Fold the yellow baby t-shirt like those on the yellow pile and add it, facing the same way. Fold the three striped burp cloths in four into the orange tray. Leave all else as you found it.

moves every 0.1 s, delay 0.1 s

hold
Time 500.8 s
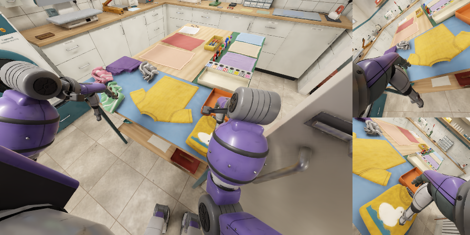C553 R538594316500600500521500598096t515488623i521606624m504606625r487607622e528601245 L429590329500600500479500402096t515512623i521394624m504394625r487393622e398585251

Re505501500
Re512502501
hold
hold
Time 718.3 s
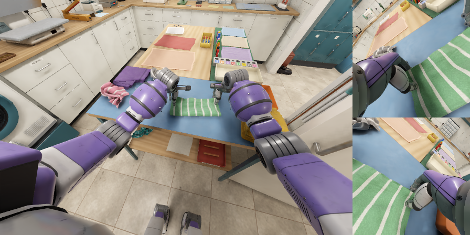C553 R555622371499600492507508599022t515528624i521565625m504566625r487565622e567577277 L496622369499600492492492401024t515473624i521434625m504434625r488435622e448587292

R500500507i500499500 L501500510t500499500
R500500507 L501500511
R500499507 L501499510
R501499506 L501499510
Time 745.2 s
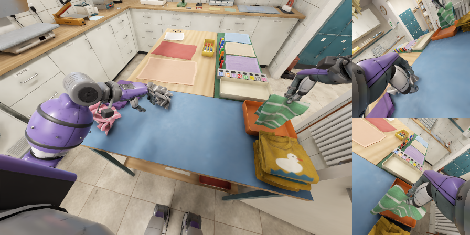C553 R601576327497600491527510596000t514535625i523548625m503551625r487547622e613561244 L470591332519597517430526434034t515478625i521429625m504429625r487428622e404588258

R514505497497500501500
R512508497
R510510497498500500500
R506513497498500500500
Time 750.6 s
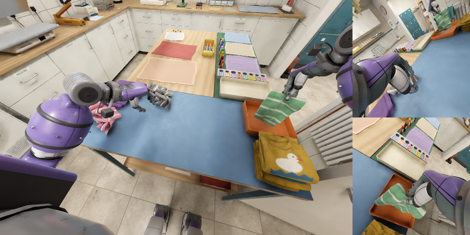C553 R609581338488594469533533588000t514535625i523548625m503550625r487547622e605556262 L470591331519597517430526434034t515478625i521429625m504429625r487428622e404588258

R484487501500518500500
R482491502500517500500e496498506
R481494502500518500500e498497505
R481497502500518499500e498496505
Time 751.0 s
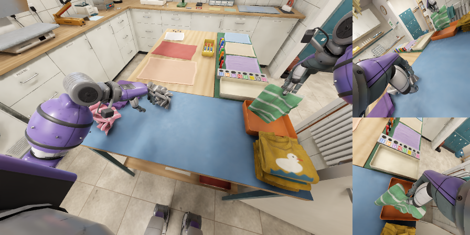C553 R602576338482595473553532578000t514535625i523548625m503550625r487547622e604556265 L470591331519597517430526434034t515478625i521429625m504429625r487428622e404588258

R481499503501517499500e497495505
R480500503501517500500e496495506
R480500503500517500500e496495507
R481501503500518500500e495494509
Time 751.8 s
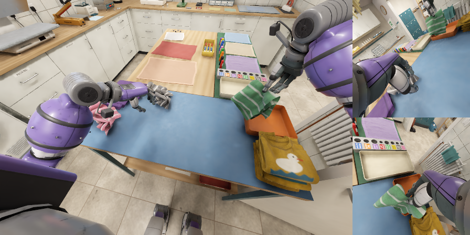C553 R586576341473595487586530542000t513536625i523548625m503551625r487547622e600551271 L470591331519597517429526434034t515478625i521429625m504429625r487428622e404588258

R485502503500517500500e498483508
R487501502500517500500e497482508
R487501502500518499500e496483509
R488500502500518499500e494483509
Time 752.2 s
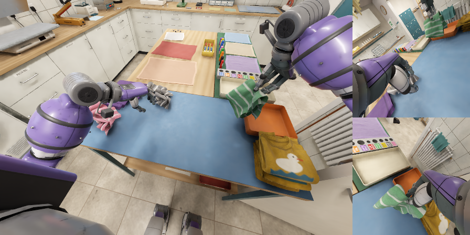C553 R579577342472596495595529515000t513536625i523548625m503551625r487547622e599543275 L470591332519597518430526434034t515478625i521429625m504429625r487428622e404588258

R490503501500517499500e494486508
R495507501500510501500e499490502
R500515500500504503500e504496498
R503518500500501503500e506498495
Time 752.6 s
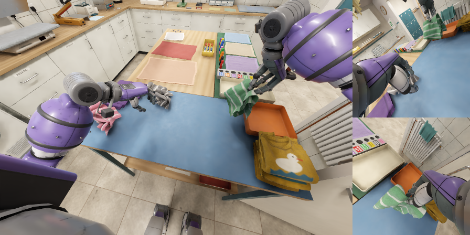C553 R576580343471596500596529497000t513536625i523548625m503551625r487547622e598539277 L470591332519597517430526434034t515478625i521429625m504429625r487428622e404588258

R503516500500500503500e506497495
R503517499500499503500e506498495
R502517499500499503500e505502495
R501509500501500502500
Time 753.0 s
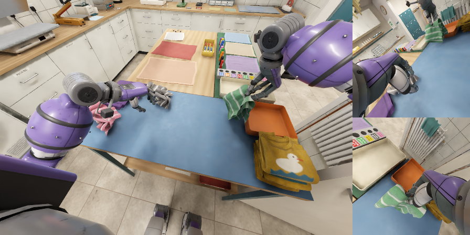C553 R577586343468595500595532497000t513536625i523548625m503551625r487547622e600538275 L470591331519597517430526434034t515478625i521429625m504429625r487428622e404588258

hold
R500500500
hold
hold
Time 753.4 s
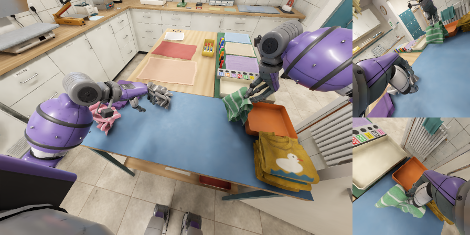C553 R577588343466594501594534497000t513536625i523548625m503551625r487547622e600539274 L470591331519597517430526434034t515478625i521429625m504429625r487428622e404588258

hold
hold
hold
hold
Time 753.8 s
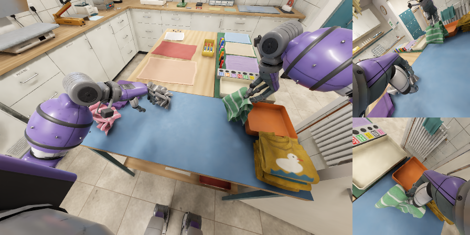C553 R577588343466594501594534497000t513536625i523548625m503551625r487547622e600539274 L470591331519597517430526434034t515478625i521429625m504429625r487428622e404588258

hold
hold
hold
hold
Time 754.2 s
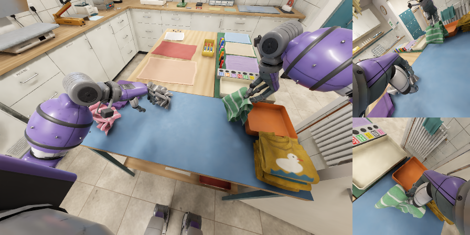C553 R577588343466594501594534497000t513536625i523548625m503551625r487547622e600539274 L470591331519597517430526434034t515478625i521429625m504429625r487428622e404588258

hold
hold
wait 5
R505502499
R510504498500500501500
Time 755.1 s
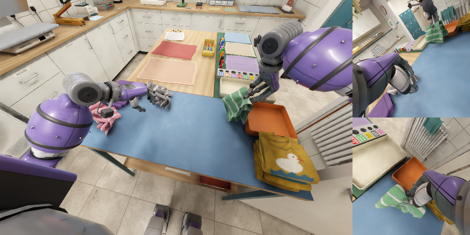C553 R577588343466594501594534497000t513536625i523548625m503551625r487547622e601539274 L470591331519597517430526434034t515478625i521429625m504429625r487428622e404588258

R514506497
R515507497
R516507497
R517507497
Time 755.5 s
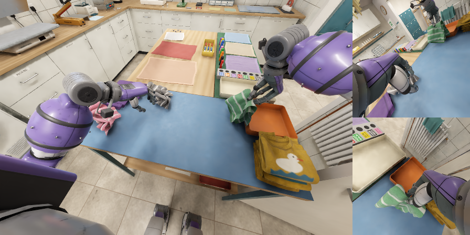C553 R583591342465594501594535497000t513536625i523548625m503551625r487547622e603540271 L470591331519597517430526434034t515478625i521429625m504429625r487428622e404588258

R519508497
R521509496500500501500
R521509495
R521508496
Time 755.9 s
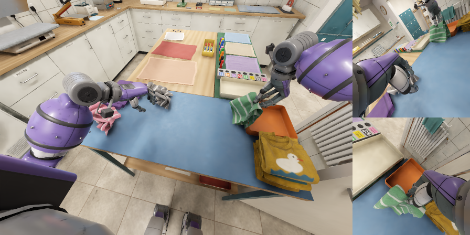C553 R591595340464593501593536497000t513536625i523548625m503551625r487547622e606541267 L470591331519597517430526434034t515478625i521429625m504429625r487428622e404588258

R521509496
R522510496
R521510495e506499492
R520510495
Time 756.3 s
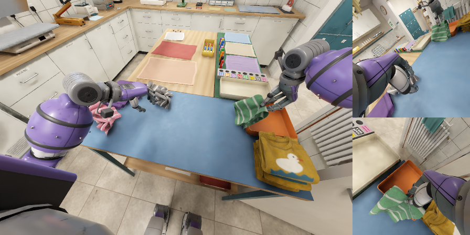C553 R599598339464593501593536497000t513536625i523548625m503551625r487547622e608542265 L470591331519597517430526434034t515478625i521429625m504429625r487428622e404588258

R520510496500500501500
R520512496
R518511496
R516511496
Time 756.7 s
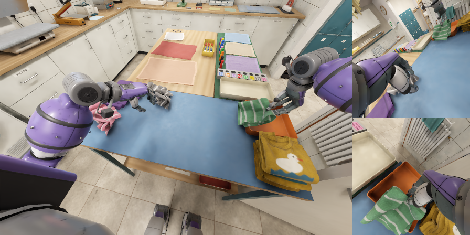C553 R607602337463593501593537497000t513536625i523548625m503551625r487547622e610543262 L470591331519597517430526434034t515478625i521429625m504429625r487428622e404588258

R515511497
R513511497
R511510498
R509509498
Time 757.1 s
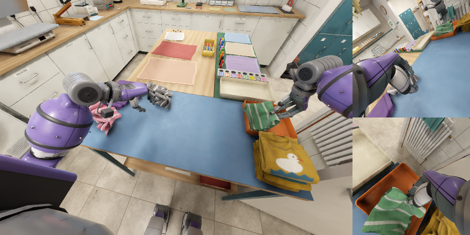C553 R614608335463593501593537497000t513536625i523548625m503551625r487547622e611545260 L470591331519597517430526434034t515478625i521429625m504429625r487428622e404588258

R505505499
hold
R500500500500500501500
hold
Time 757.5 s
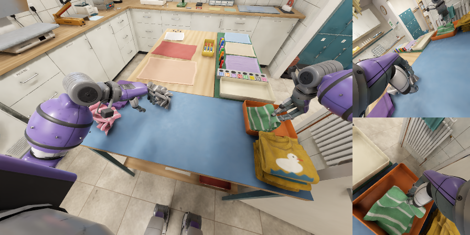C553 R616610335463593501593537497000t513536625i523548625m503551625r487547622e611545260 L470591331519597517430526434034t515478625i521429625m504429625r487428622e404588258

hold
R503503499500500498500
R505505499500500497500
R507508498500500496500
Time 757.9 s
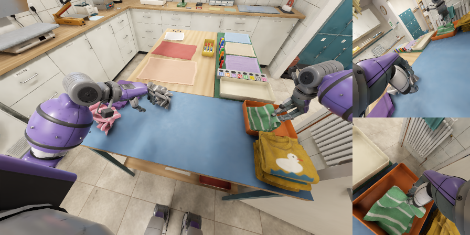C553 R617611335464593501593536497000t513536625i523548625m503551625r487547622e611546260 L470591331519597517430526434034t515478625i521429625m504429625r487428622e404588258

R509509498500500496500
R510511498500500496500
R509511498500500496500
R508512498500500496500
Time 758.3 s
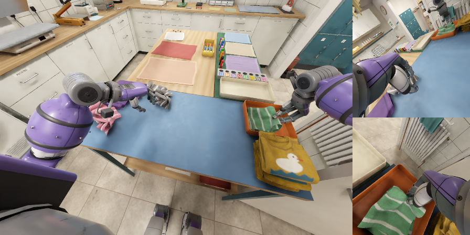C553 R621615334469595501595531497000t513536625i523548625m503551625r487547622e611547259 L470591331519597517430526434034t515478625i521429625m504429625r487428622e404588258

R507511499500500496500
R505511499500500496500
R503509499500500497500
R502506499500500498500
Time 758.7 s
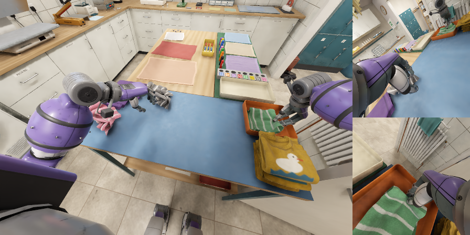C553 R624619333475597501597525497000t513536625i523548625m503551625r487547622e610549260 L470591331519597517430526434034t515478625i521429625m504429625r487428622e404588258

hold
hold
R500500500t503518494i497490496m501495498
Rt503514496i497492497m501496498
R500499500500500498500t503509497i498497499m501500499r500505500
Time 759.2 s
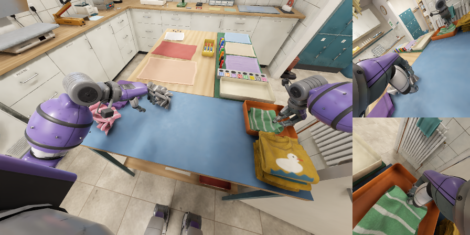C553 R624620333476597501597524497000t513536625i522549625m504551626r487547622e610549260 L470591331519597517430526434034t515478625i521429625m504429625r487428622e404588258

R500499500500500495500t503500499i500511502m500508500r500513500
R500499500500500494500t503493500i500515501m500513500r500516500
R500499500500500494500t503491500i500516500m500513500r501510499
R501499500500500494500i500512499m500511500r500508500
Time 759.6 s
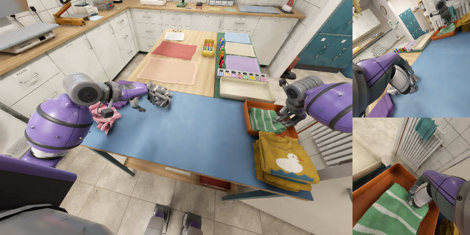C553 R624620333483599501599517497015t515531624i521560626m504562625r487562622e610549260 L470591331519597517430526434034t515478625i521429625m504429625r487428622e404588258

R500500500500500494500t500497500i500505499m500507500e499497503
R500500500500500494500m500505500
R500498500500500495500m500502500r500501500
R500495500499500497500m500498500
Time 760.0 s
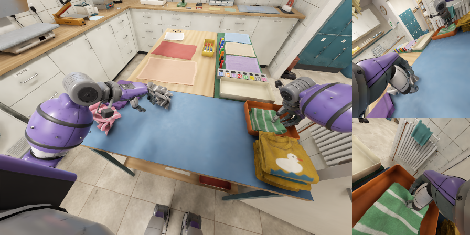C553 R625620333491600501600509497024t515528624i521565625m504569625r487566622e609549261 L470591331519597518430526434034t515478625i521429625m504429625r487428622e404588258

R500491500m500497500
R500489500m500497500
R501488500
R500488500
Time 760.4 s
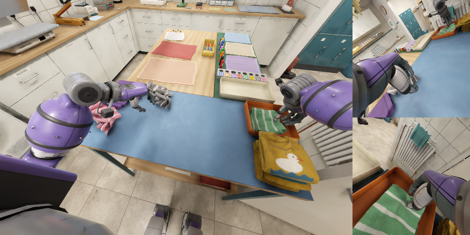C553 R625616333493600500600507497023t515528624i521565625m504566625r487566622e610548261 L470591331519597517430526434034t515478625i521429625m504429625r487428622e404588258

R499488500500499500500
R497484500500495500500
R495479501500491500500
R491478501500489500500
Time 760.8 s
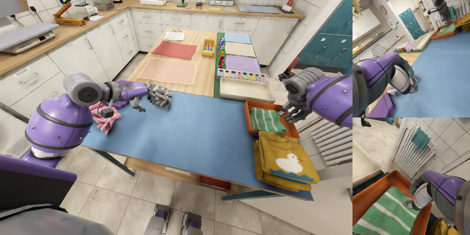C553 R624608333493600500600507503022t515528624i521565625m504566625r487566622e612544258 L470591331519597517430526434034t515478625i521429625m504429625r487428622e404588258

R488480502500488500500
R485484502500488500500
R481486502500488500500
R480489502500488500500e502492498
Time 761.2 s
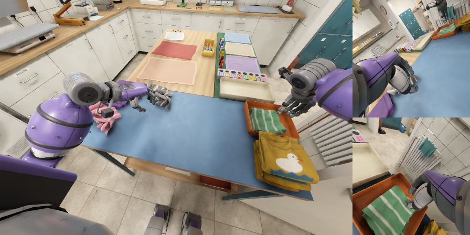C553 R617601334493600499598507521022t515528624i521565625m504566625r487566622e614542256 L470591331519597517430526434034t515478625i521429625m504429625r487428622e404588258

R480491503500489500500
R487494502
R495499500499498501500
hold
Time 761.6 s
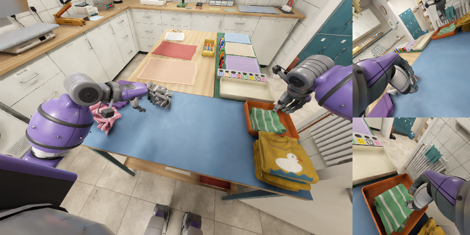C553 R612599335494600498595507531022t515528624i521565625m504566625r487566622e614540256 L470592332519597517430526434034t515478625i521429625m504429625r487428622e404588258

hold
R493498500503494499500t500497500i500503500m500503500r500503500
R486497500505488498500t500494500i500506500m500506500r500506500
R481496500505485498500
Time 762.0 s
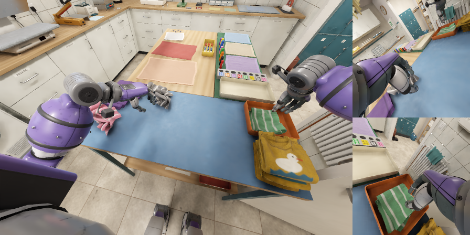C553 R609598335495600501592505539028t515525624i521568625m504568625r487568622e615540254 L470591332519597517430526434034t515478625i521429625m504429625r487428622e404588258

R480497500505485499500
R478497500505485499500t500499500
R477497500505485498500
R475497500505485498500
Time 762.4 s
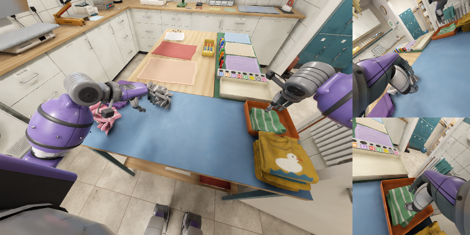C553 R600597335497600507581499559034t515522624i521571625m504572625r487572622e617540250 L470591332519597517430526434034t515478625i521429625m504429625r487428622e404588258

R474498500505485499500
R473498501505486499500 L497501501501499499500
R472499501505486498500e501499500 L494502503502497498500
R470499501505485498500 L492504504503496498500
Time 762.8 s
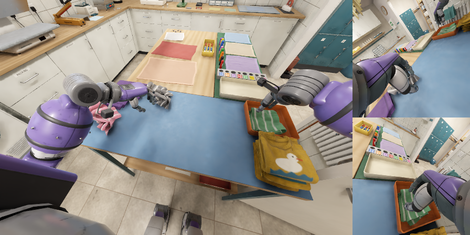C553 R588596335497599514567492574034t515522624i521571625m504572625r487572622e617541249 L469592332520596519431528433034t515478625i521429625m504429625r487428622e404589256

R469500501505485499500 L492504505503497498500
R468500502505485499500 L492504506503497498500
R469502502505485498500 L491506506502497498500
R468503502505485498500 L490507507502497498500
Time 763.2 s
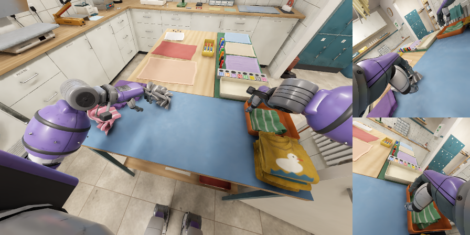C553 R577595336496598519551485585034t515522624i521571625m504572625r487572622e617541249 L466593334521595523435532431034t515478625i521429625m504429625r487428622e404589253

R467503501505485499500 L490507507503497498500
R466503502505485499500e496504507 L491508508503496498500
R468504502505485498500e495504508 L491508508503496498500
R468505502505485498500e494505508 L492509509502497498500
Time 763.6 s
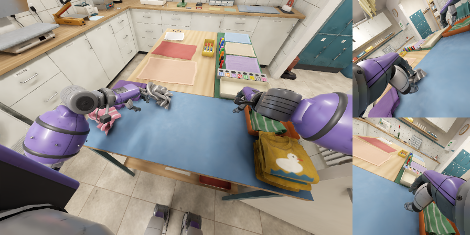C553 R563597337494596526530478593034t515522624i521571625m504572625r487572622e615544252 L462596338523593528439536429034t515478625i521429625m504429625r487428622e404591249

R468506502505486499500e494507508 L492510509502497498500
R468506502505485499500 L493511509503497498500
R468507502505485498500 L494511509503496498500
R469506503505485498500 L494510509503496498500
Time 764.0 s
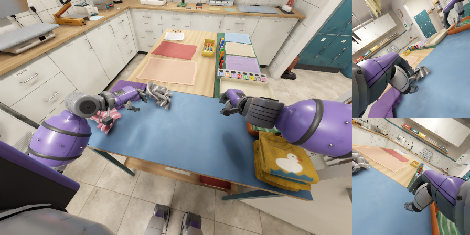C553 R547599338490594531506469595034t515522624i521571625m504572625r487572622e612548257 L458601342525591533444541428034t515478625i521429625m504429625r487428622e407593246

R469507503505485499500 L495511509503497498500
R470508502505485499500 L496511509503497498500
R471508502505486499500e492506510 L496511508502497498500
R472507503505486498500 L497510508502497498500
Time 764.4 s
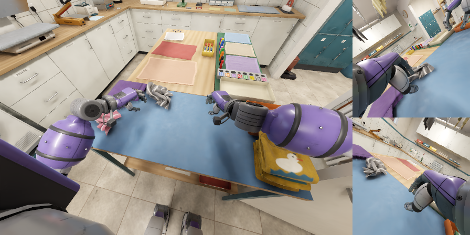C553 R534602339485592535485462592034t515522624i521571625m504572625r487572622e608552261 L456605346526589538449546427034t515478625i521429625m504429625r487428622e409595244

R472507503505485498500 L498510508503496498500
R474508502505485499500 L498509507503496498500
R475508502505485499500 L499509506
R477508502505485498500 L499508506501499499500
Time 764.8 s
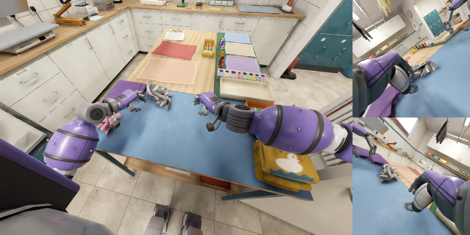C553 R522606341479590538465457583034t515522624i521571625m504572625r487572622e604554265 L456609349526587542454549426034t515478625i521429625m504429625r487428622e412597243

R478507503505486498500 L499506505
R479507503504490499500e490504510 L500504503
R480506502502494500500 L500501501
R481505502
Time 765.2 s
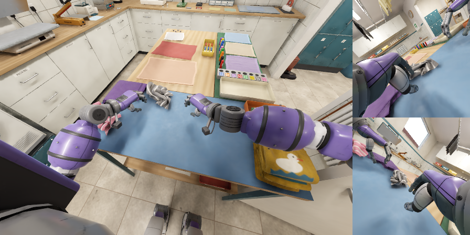C553 R513608342475588539452453574034t515522624i521571625m504572625r487572622e600556269 L455611351527587542454550427034t515478625i521429625m504429625r487428622e412597244

R485505502
R491503501
R497501500
hold
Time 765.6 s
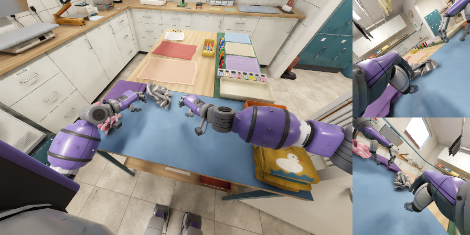C553 R509610342474588539452453574034t515522624i521571625m504572625r487572622e597558271 L455611351527587543454550427034t515478625i521429625m504429625r487428622e412597244

hold
L503502502502501499500t500494500i500504500m500504500r500506500
L507504504503501498500
L510505505503501498500i500504500m500504500
L511506505504502497500t500497499i500501500m500500501
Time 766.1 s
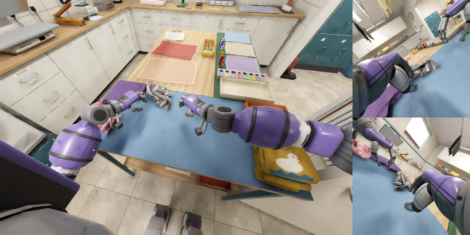C553 R509610342474588539452453574034t515522624i521571625m504572625r487572622e597558271 L457612352529585545454553428026t515473625i521432625m504432625r487433622e413598244

L512506506504502497500t501491498i500504499m500502500
L512507507504502497500t500499500i500501500m499500500
L513507508504502498500t500495499i500503499m500502499
L513508508504502498500t499505501i500500501m500501500e509503506
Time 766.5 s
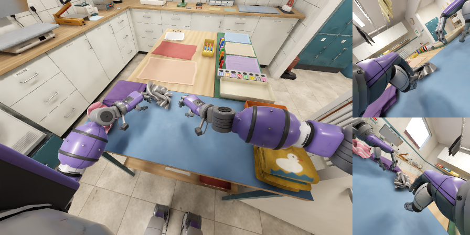C553 R509610342474588539452453574034t515522624i521571625m504572625r487572622e597558271 L463615355533581548455559433019t516468624i521435625m504434625r487434622e415598246

L513508508503502497500
L512508507503502497500
L511507508504502497500
L510507508504502498500
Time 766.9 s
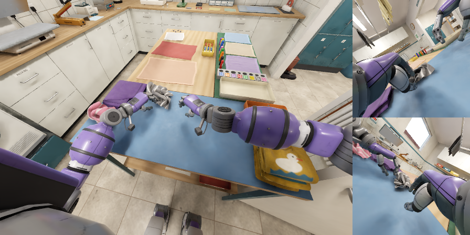C553 R509610342474588539452453574034t515522624i521571625m504572625r487572622e597559271 L468618358538577551455564438022t515472624i521435626m504434625r487434622e418599249

L508506507503501498500
L506505506
L503503504
hold
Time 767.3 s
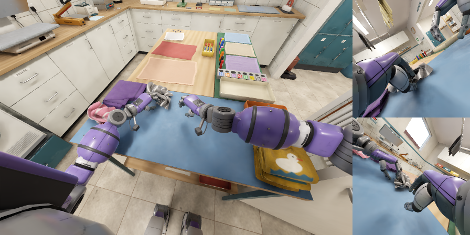C553 R509610342474588539452453574034t515522624i521571625m504572625r487572622e597558271 L471620361540574554456567440022t515472624i521435626m504434625r487434622e420600252

hold
hold
hold
L501501502501499500500
L503501505501497500500
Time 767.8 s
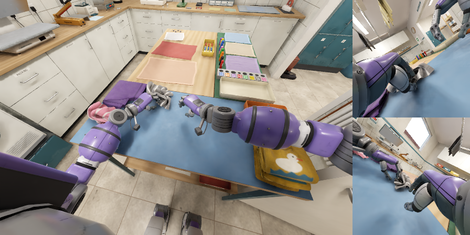C553 R509610342474588539452453574034t515522624i521571625m504572625r487572622e597558271 L471620362540574554456567440022t515472624i521435626m504434625r487434622e420600252

L504501507501496499500
L504501507500496499500
L503501507500496500500
L503500506501496500500
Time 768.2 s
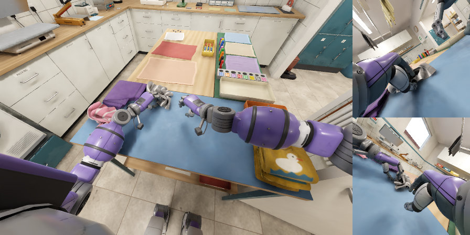C553 R509610342474588539452453574034t515522624i521571625m504572625r487572622e597559271 L473621364538573556460568439022t515471624i521435626m504434625r487434622e423601253

L502500504
Lt501502500
hold
hold
L501501500t500497501i500506500m500505500r500506500
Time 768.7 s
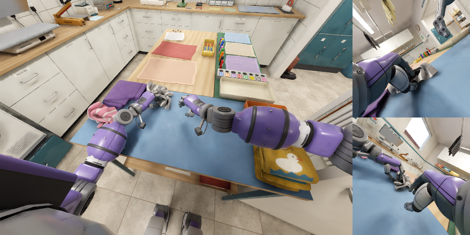C553 R509610342474588539452453574034t515522624i521571625m504572625r487572622e597558271 L473621366536573558461568438022t515471624i521435626m504434625r487434622e426602253

L501502500
L500503500t500496500i500506499m500505500r500506500
L500503501t500495500i500507500m500505500r500506500
L500503501t499496500m500505500r500506500
